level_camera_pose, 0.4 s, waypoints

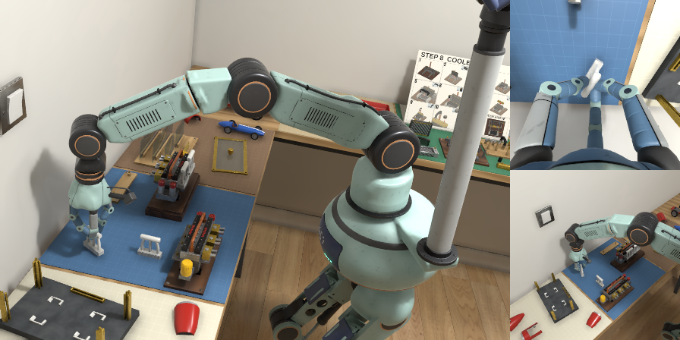R -274 789 930, -1 100 0, -59 0 -80, 6, tips 0 -19 147, 6 4 145, -6 4 145. Base. Camera 851, 7 52 85, 99 -14 0
R431697483499600500441500420006t500500500i500500500m500500500 B500500500

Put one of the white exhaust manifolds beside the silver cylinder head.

R436686484499600500430500428000t500512495i488492492m511492492
